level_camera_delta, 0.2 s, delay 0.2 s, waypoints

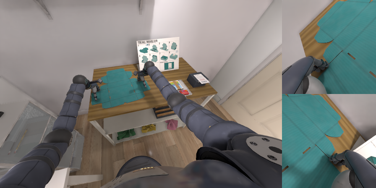R 8 579 614, 8 99 -13, -49 15 86, 96, tips 15 -12 123, 21 106 124, 4 107 125, -13 107 122, -28 104 102. L -351 579 485, 3 99 -15, 17 -15 -97, 96, tips 15 12 123, 21 -106 124, 4 -107 125, -13 -107 122, -28 -104 102. Base. Head -14 50. Camera 1423, 0 77 64, 100 0 0

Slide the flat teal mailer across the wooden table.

R537500398499500500500t500500500i500500500m500500500r500500500l500500500 L533501414500500500500i500500500m500501500 B500500499 E504499
